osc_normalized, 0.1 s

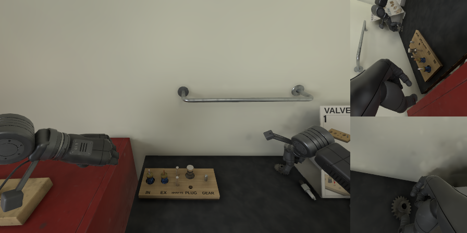R 675 -328 23, 1 0 -100, 92 -39 0, 27, tips 16 18 107, 16 76 107, 6 44 74, -10 40 66, -22 39 60. L 470 263 167, 56 12 -82, -21 98 0, 9, tips 15 -30 124, 15 -64 126, 7 -44 74, -10 -40 66, -21 -39 60. Base. Head 9 20. Camera 165 14 501, 87 14 -48, 15 -99 -2

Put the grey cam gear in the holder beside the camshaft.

[0.000, -0.002, -0.006, 0.000, 0.000, 0.000, 0.57, 0.002, 0.006, 0.005, 0.002, -0.007, 0.000, 0.000, 0.000, 0.000, 0.000, 0.000, 0.000, 0.000, 0.000, 0.000, 0.000, 0.000, 0.000, 0.000, 0.000, 0.000, 0.81, 0.000, 0.000, 0.000, 0.000, 0.000, 0.000, 0.000, 0.000, 0.000, 0.000, 0.000, 0.000, 0.000, 0.000, 0.000, 0.000, 0.000, 0.000, 0.000, 0.000]
